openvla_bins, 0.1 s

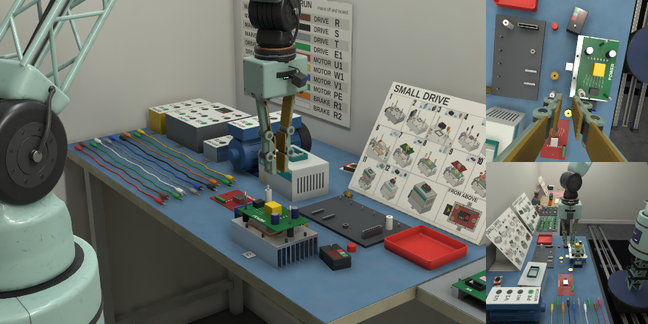R 75 0 1662, 2 94 34, -83 21 -52, 20. Base. Camera 734, -3 -94 -34

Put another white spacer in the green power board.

134 136 140 128 128 128 44 128 128 128
